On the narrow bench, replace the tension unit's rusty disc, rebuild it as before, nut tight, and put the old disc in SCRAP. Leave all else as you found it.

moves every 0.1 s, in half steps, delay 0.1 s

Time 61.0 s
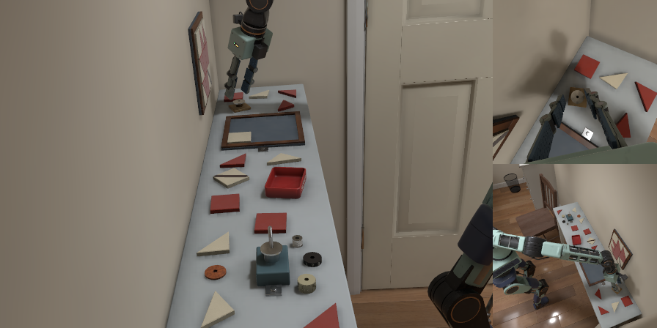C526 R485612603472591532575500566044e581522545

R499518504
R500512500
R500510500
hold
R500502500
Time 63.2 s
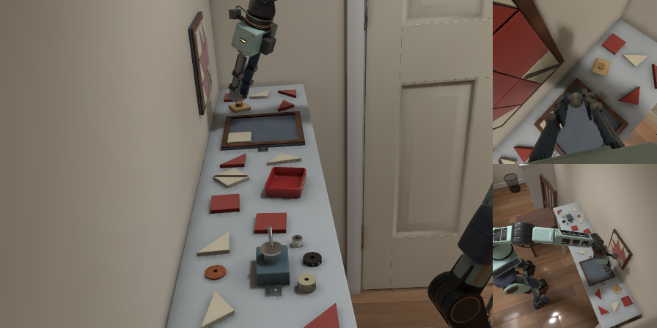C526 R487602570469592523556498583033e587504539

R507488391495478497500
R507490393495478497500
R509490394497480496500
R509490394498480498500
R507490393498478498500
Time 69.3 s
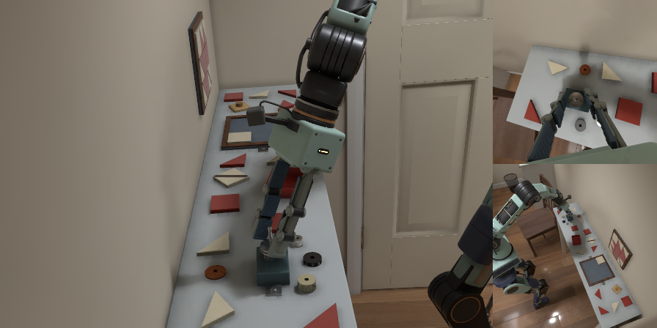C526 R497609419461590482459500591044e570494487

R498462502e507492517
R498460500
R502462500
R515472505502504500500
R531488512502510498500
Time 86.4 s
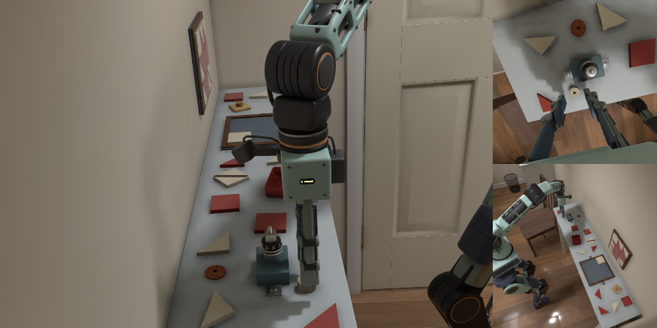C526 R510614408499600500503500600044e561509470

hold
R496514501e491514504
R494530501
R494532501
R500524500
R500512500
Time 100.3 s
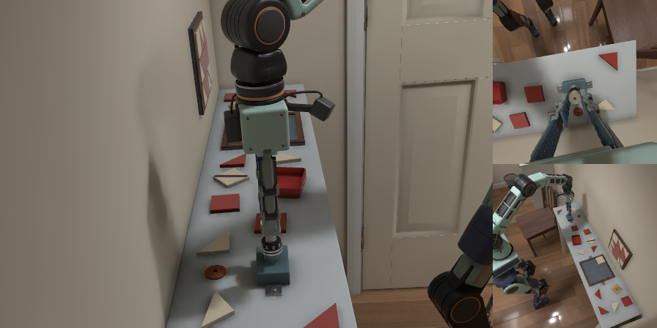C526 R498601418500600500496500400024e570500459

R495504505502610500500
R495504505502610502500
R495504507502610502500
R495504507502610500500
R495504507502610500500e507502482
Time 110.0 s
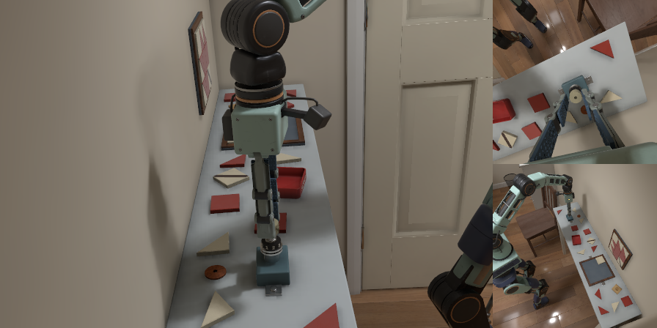C526 R498601419499600500490500401033e570500458

R500500500500390500500e486508529
R500500500500392500500
R500500500500392500500
R502498498500390500500
R500500500500390500500
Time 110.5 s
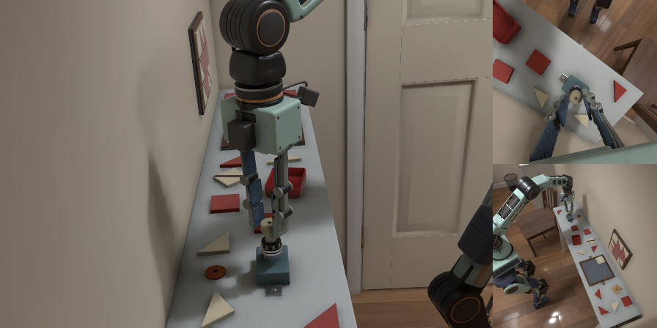C526 R497601419499600500581501441033e567502465

R500500500500390500500
R500500498500390500500
R500500500500390502500
R500500500500390500500
R500500500500390500500
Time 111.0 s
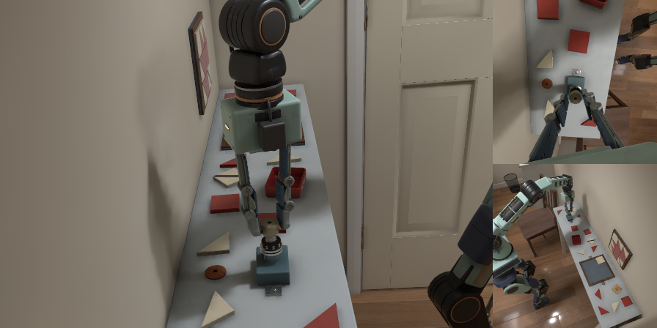C526 R498601419499600500592501540033e564505470

R500500498498390500500e487516525
R500500500500390500500
R498500500500390502500
R500500498500390502500
R502500500500390500500
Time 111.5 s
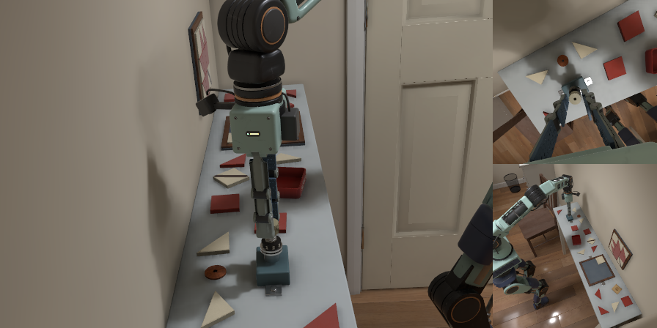C526 R497601419500600500512500599033e561509476

R500500500500398500500
R500500500500436500500e495514513
R500498502500478500500
R500500500
R500500498500500500467
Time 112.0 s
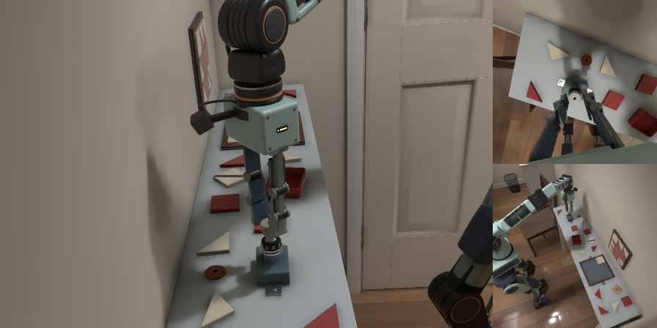C526 R497601419500600500445500584033e559512479

hold
hold
hold
hold
hold
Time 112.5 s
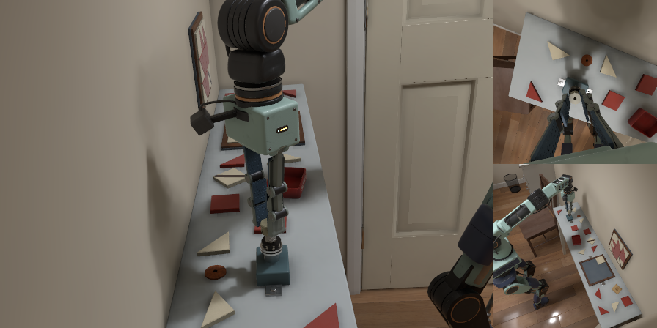C526 R498601419500600500445500584024e559512479

hold
hold
R500500502500546500500
R500502502500592500500
R500502502500610500500
R500502502500612500500
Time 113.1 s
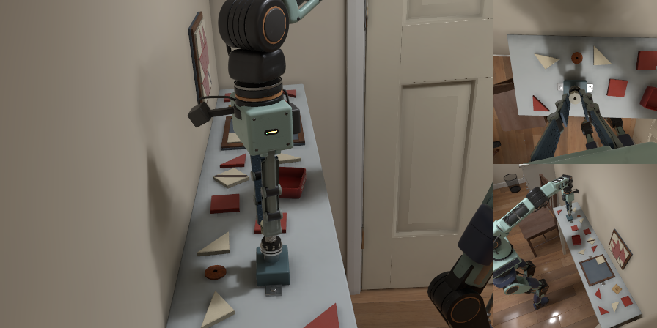C526 R497601419500600500486500599024e560510477

R500502500500610498500
R500502500500610498500e507490486
R500502500500610500500
R500502500500610500500
R500502500500610500500
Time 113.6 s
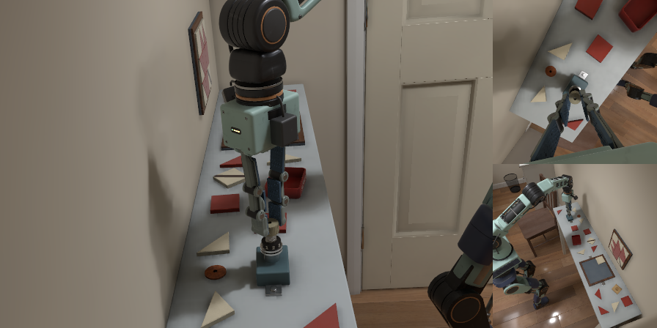C526 R498601419499600500578501562024e563506473

R500502500500610498500
R498504498500612498500
R498504498500612498500
R498504500500610500500e509492482
R496504501500610500500
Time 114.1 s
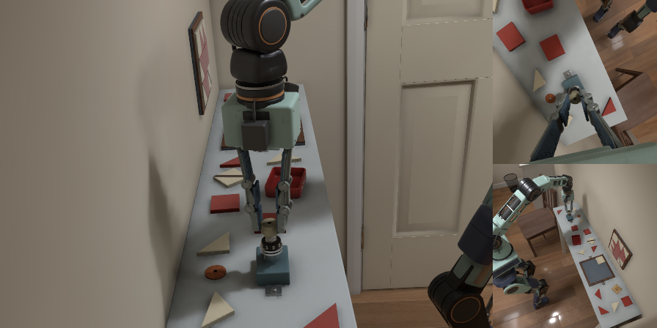C526 R498601419499600499593500464024e566502467

R496504501500610500500
R496504501500610500500
R496504501500610500500
R495504503500610498500
R495504503500612498500
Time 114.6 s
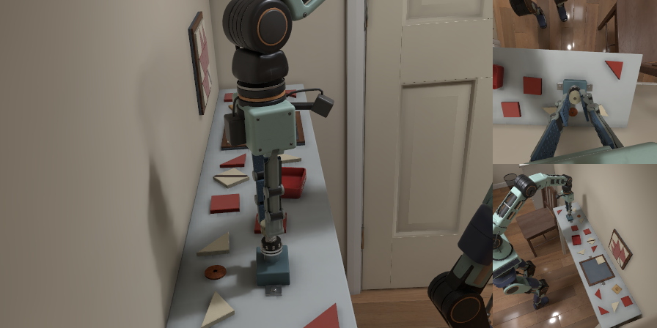C526 R498601419499600500517500401024e569500461

R495504503502612500500
R495504505502610502500
R495504505502610500500e508500480
R495504507502612500500
R495504507502610500500
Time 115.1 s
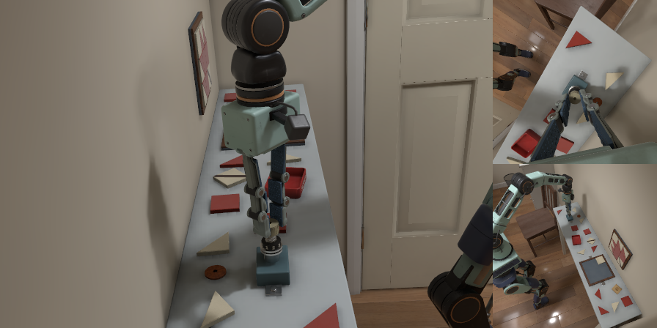C526 R498601418500600499424499435024e572499455

R495504507502612500500
R495504507502612500500
R496506509504610499500
R496504509502602498510
R498504509502564500509
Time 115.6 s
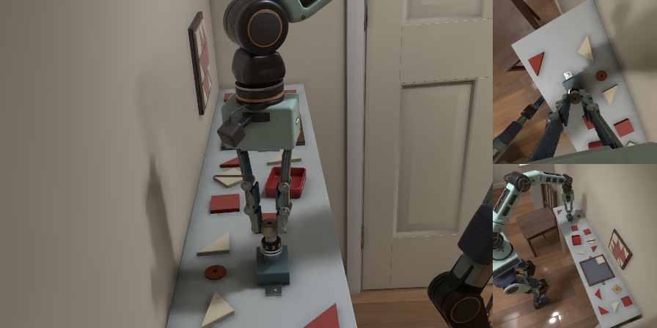C526 R498601418499600499405500532024e575500448

R498504509502524500500
hold
R500502500502492500500
R500502500502454500500
R502502500500414500500e489496525
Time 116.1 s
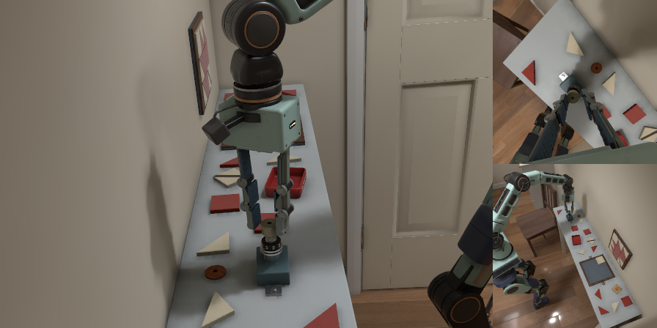C526 R497601419500600500411500545033e575500446

R500500500500394500500
R500498500500392500500
R500500498500390500500
R500500498500392500500
R500500500500392500500
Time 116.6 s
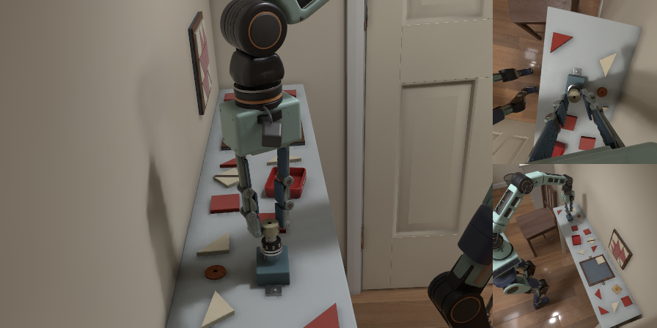C526 R497602419500600500413500450033e572500452

R502500500500392500500
R500500500498392500500
R500500498498392500500
R500500500500392500500
R502500500500392500500
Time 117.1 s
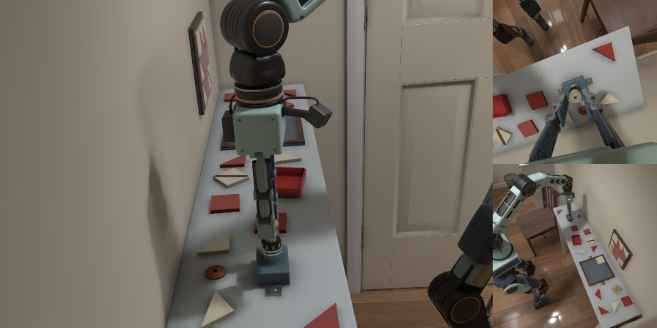C526 R497602419499600500497500400033e570500458

R500500500500392500500
R500500500500392502500e487508527
R500500498500392502500
R500498500500392500500
R500498498500392500500
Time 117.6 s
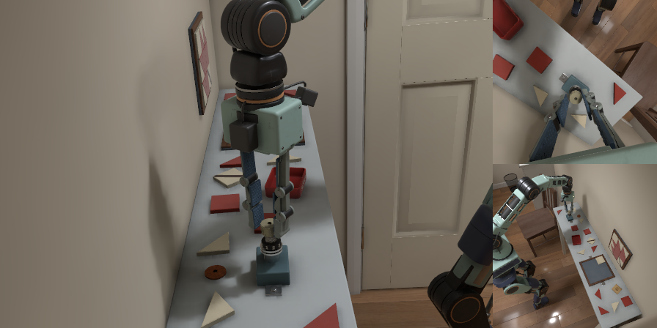C526 R498602419499600500584501445033e567502465

R500500500500392500500
R500500500500392500500
R500500500500392502500
R502500498500392502500
R500500500500400500500
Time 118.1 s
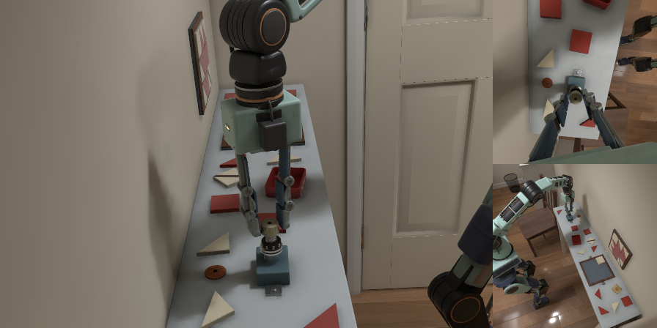C526 R498602419499600500590501543033e564504470

R498500500500438500500
R500500500500478500500
R502500498500496500500
R500500500500500500467
R500502500
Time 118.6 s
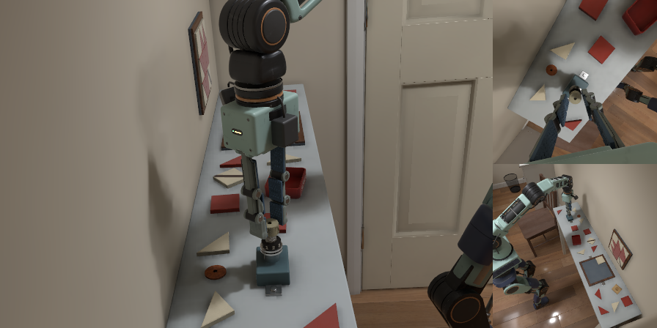C526 R497601419499600500568501574033e563506473

hold
hold
hold
hold
R500500498500546500500
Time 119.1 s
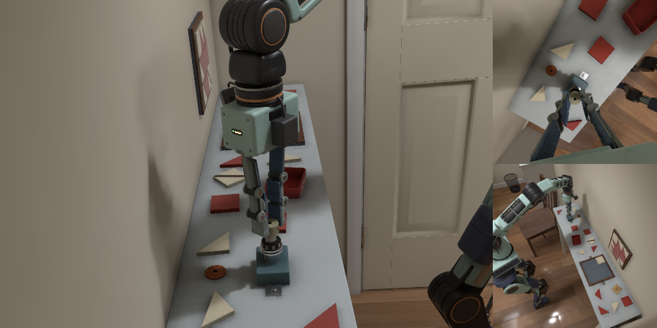C526 R497601419499600500568501573025e563506473

R500502500500590500500e506492491
R500502498500606500500
R500502498500606498500
R498502498498608498500
R498502498500608500500
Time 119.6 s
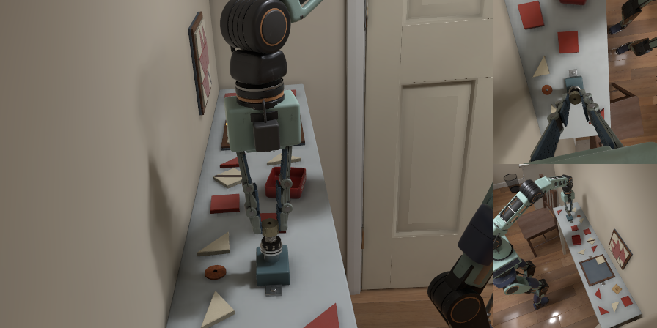C526 R498601419499600500600501499025e564504469

R498502498500608500500
R496502499500608500500
R496502499500608500500
R496502501500608500500
R494502501500610500500
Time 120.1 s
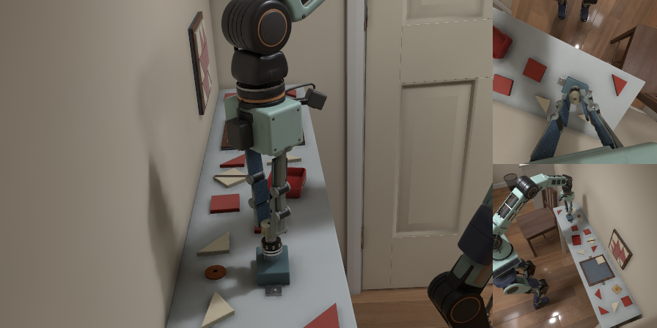C526 R498601419499600500553500415025e568501463

R494502501500610500500e507498482
R495502503500608500500
R495504503500608502500
R493504505500608502500
R493504505500602500500
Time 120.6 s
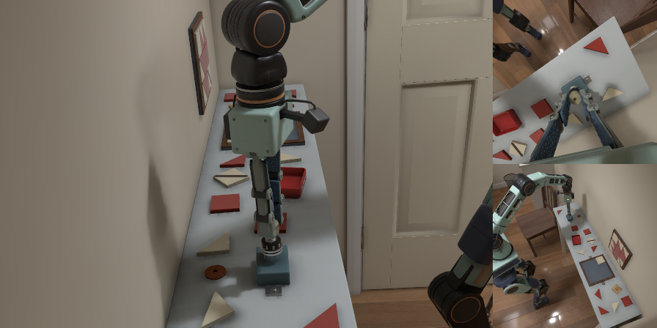C526 R498601418499600500456500410025e570500457

R497504505500564500500
hold
hold
hold
R497504505502548500500
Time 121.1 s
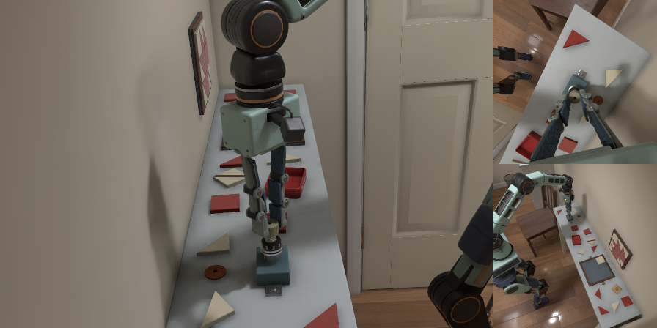C526 R498601418500600499426499433023e572500454

R497504505502586500500
R497504505500566500500
hold
hold
R498504502502504502500
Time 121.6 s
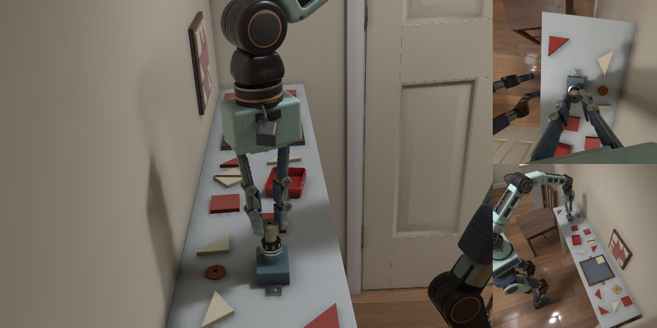C526 R498601419500600499406500467023e573500452

hold
hold
R497504505500548500500
R497504505500586500500
R498504502500566500500
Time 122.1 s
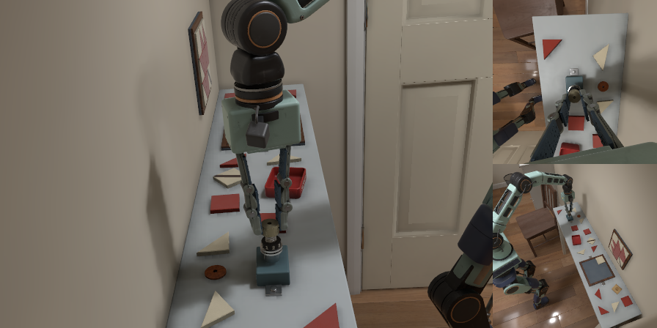C526 R498601419500600500401500490025e573500451

hold
hold
hold
R496502499500502502519
hold
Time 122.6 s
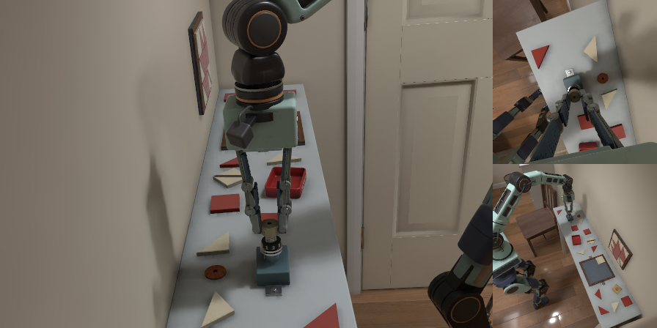C526 R498601419500600500400500509025e574500449

hold
R500500502
hold
hold
R498494500
R500488500
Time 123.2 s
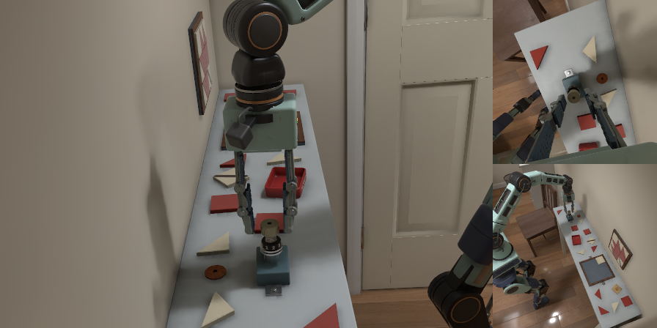C526 R498602419499600500400499510044e574500449

R500480500
R500474500
R492472502498508502500
R480480502497520507500
R468490502494530509500
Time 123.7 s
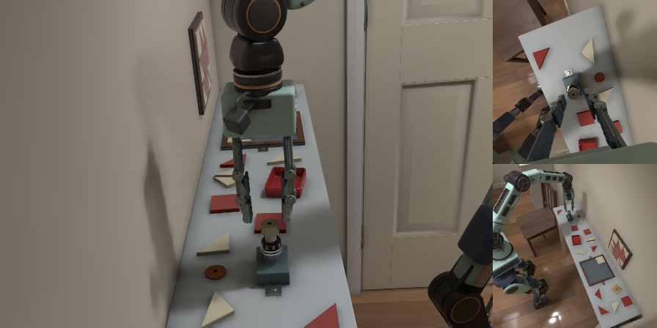C526 R497596419498600499401498512044e576497449

R462500502492534512500
R460508504490536512500
R462514504490534512500
R462518504490534510500e491506508
R464522503488534511500e491506508
